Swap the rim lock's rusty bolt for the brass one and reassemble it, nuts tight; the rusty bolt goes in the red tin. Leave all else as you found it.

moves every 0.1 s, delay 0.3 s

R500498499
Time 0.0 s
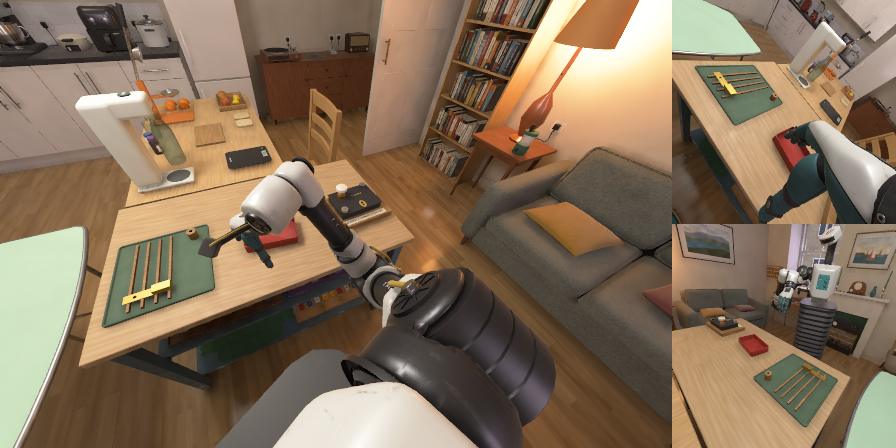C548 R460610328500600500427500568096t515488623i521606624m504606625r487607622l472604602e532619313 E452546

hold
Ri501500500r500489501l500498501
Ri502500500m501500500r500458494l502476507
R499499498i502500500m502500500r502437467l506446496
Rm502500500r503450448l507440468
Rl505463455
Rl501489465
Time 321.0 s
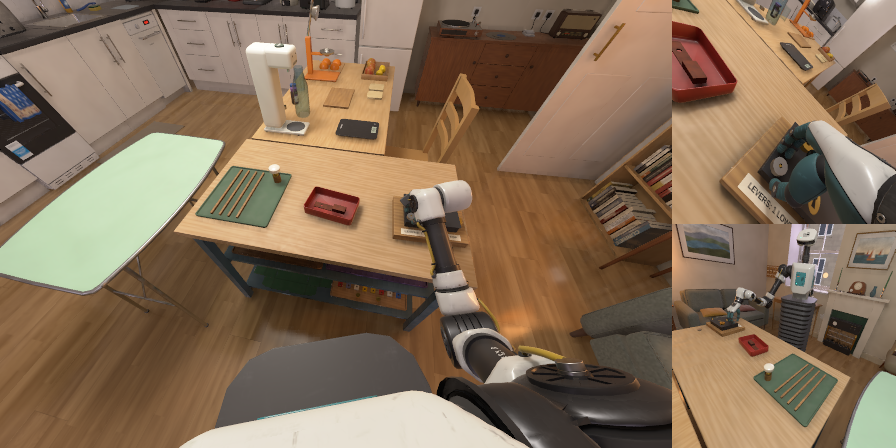C553 R570647369500600500494500600038t514520624i524573625m506573625r490540565l479539559e571624270 E491550

R500483499
hold
hold
R499498499
hold
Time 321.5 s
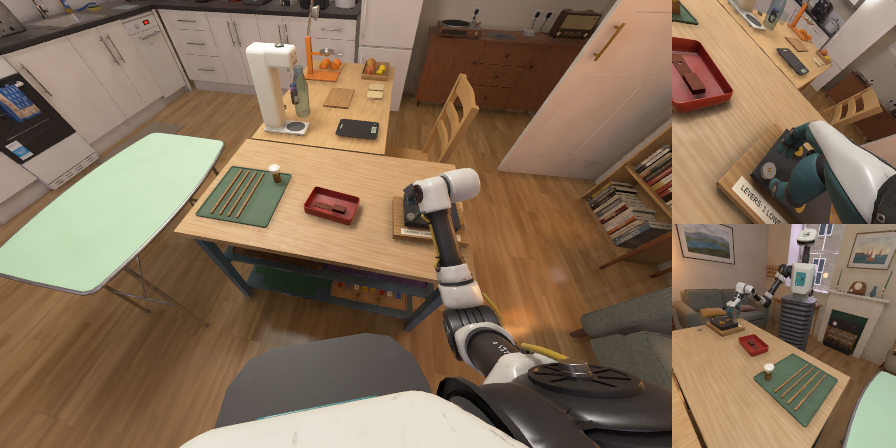C553 R570638369500600500494500600038t514520624i524573625m506573625r490540566l478539560e573622273 E491550

B500497501
B501490506
B502478513
B503467519
B504457523
B505450527
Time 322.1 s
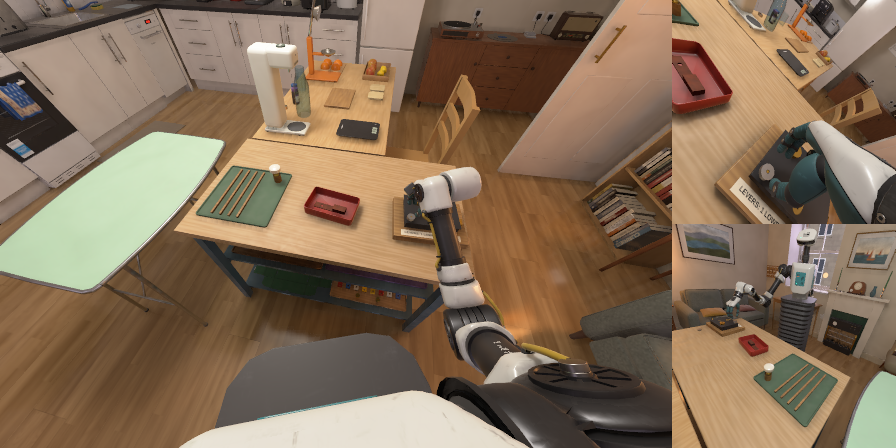C553 R571637370500600500494500600038t514520624i524573625m506573625r490540566l478539560e574622273 E491550

B506448529
B506448530
B506451528
B504456525
B503465520
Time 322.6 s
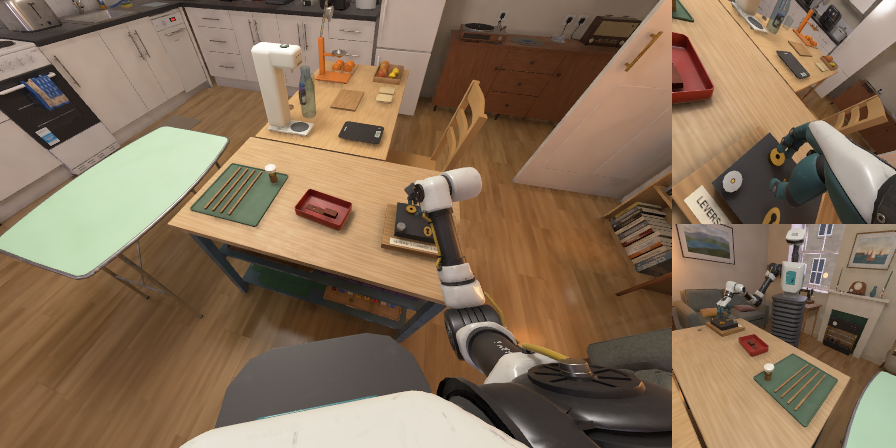C553 R571637370500600500494500600038t514520624i524573625m506573625r490540566l478539560e571622272 E491550

B502475514
B502487508
hold
hold
hold
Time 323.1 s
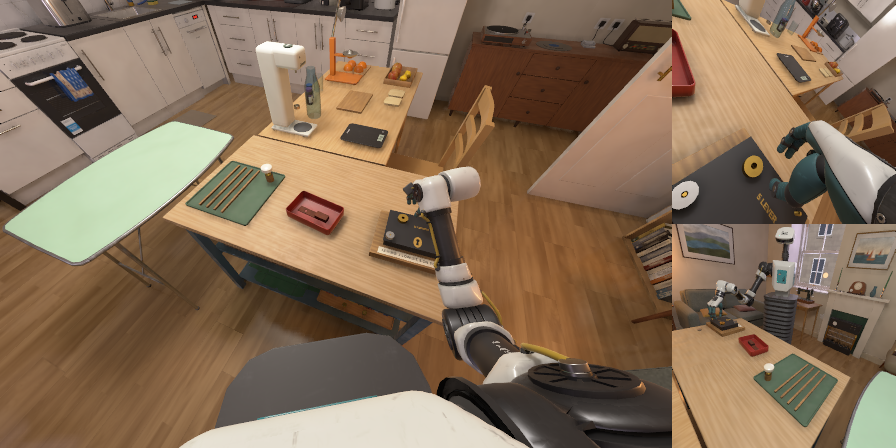C553 R569637369500600500494500600038t514520624i524573625m506573625r490540566l478539560e570622272 E491550

hold
hold
hold
hold
hold
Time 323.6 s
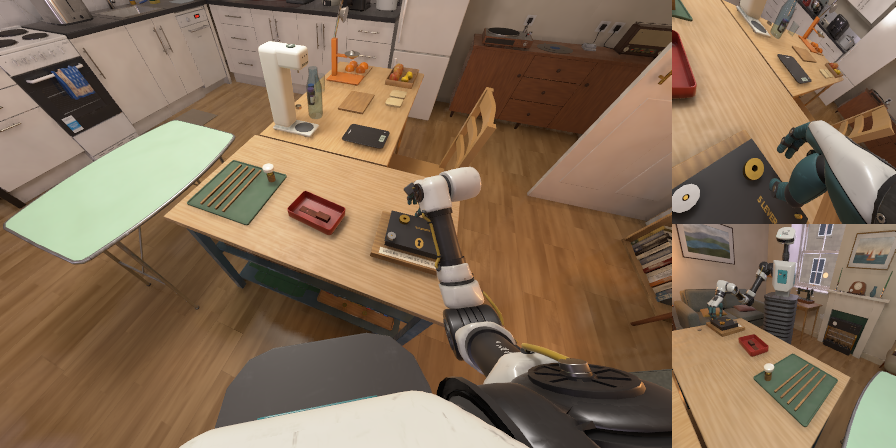C553 R571637369500600500494500600038t514520624i524573625m506573625r490540566l478539560e574622273 E491550

hold
hold
R500497499
R505491502
R511485506500499500500
R525486515500498500500
